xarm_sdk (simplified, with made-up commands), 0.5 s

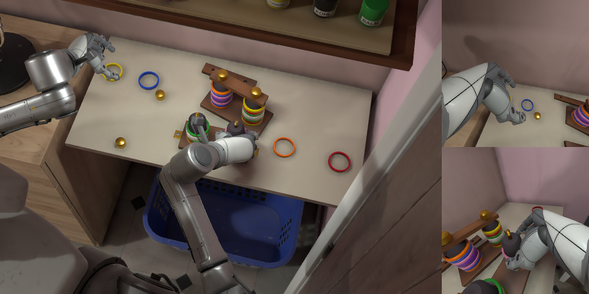R 625 -159 86, 62 31 -72, 42 -91 -3, 37, tips 12 11 134, 16 82 136, 7 47 76, -11 44 68. L 609 184 201, 38 -44 -82, -76 -65 0, 45, tips 12 -9 134, 16 -93 135, 7 -47 80, -11 -43 71. Base. Camera 13 -385 1287, 41 18 -89, 44 -90 2
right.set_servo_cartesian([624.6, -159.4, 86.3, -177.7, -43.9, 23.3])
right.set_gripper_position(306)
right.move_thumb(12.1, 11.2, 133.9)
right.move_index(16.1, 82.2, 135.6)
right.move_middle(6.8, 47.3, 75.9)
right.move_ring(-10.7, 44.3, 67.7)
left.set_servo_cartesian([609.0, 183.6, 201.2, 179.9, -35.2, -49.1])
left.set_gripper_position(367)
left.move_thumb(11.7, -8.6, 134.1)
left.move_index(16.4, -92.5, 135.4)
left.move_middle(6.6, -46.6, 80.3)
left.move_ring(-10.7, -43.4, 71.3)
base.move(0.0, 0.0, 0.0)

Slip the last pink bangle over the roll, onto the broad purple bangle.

right.set_servo_cartesian([624.3, -159.0, 82.1, -177.6, -43.9, 23.3])
right.set_gripper_position(291)
right.move_thumb(12.1, 11.7, 134.4)
right.move_index(15.7, 81.2, 135.6)
right.move_middle(6.8, 47.3, 75.8)
right.move_ring(-10.7, 44.4, 67.8)
left.set_servo_cartesian([617.7, 181.4, 187.0, 179.9, -35.0, -48.8])
left.set_gripper_position(366)
left.move_thumb(11.6, -8.9, 134.1)
left.move_index(16.4, -91.8, 135.4)
left.move_middle(6.6, -46.6, 79.6)
left.move_ring(-10.7, -43.4, 70.8)
base.move(0.0, 0.1, 0.0)
